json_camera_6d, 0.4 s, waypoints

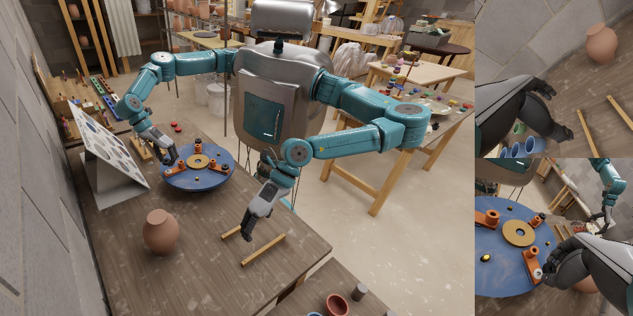R -260 9 880, -4 80 60, 92 27 -30, 23, tips 16 25 124, 23 63 125, 6 63 126. L 55 179 647, -4 79 62, 65 -45 61, 78, tips 15 0 124, 24 -93 125, 6 -93 125. Base. Camera 706, 3 -79 -61
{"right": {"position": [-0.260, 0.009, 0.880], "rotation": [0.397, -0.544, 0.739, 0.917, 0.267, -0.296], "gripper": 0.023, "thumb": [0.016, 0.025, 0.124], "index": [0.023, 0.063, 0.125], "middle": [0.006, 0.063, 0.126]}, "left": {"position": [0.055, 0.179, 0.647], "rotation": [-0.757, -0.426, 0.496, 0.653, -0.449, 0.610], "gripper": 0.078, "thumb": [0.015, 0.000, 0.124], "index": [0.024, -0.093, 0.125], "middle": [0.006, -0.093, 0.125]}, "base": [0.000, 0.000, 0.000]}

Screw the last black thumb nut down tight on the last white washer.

{"right": {"position": [-0.260, 0.012, 0.883], "rotation": [0.403, -0.552, 0.730, 0.915, 0.268, -0.303], "gripper": 0.008, "thumb": [0.016, 0.038, 0.121], "index": [0.023, 0.057, 0.123], "middle": [0.007, 0.056, 0.123]}, "left": {"position": [0.055, 0.179, 0.647], "rotation": [-0.757, -0.426, 0.496, 0.653, -0.449, 0.610], "gripper": 0.078, "thumb": [0.015, 0.000, 0.124], "index": [0.024, -0.094, 0.125], "middle": [0.006, -0.093, 0.125]}, "base": [0.000, 0.000, 0.000]}
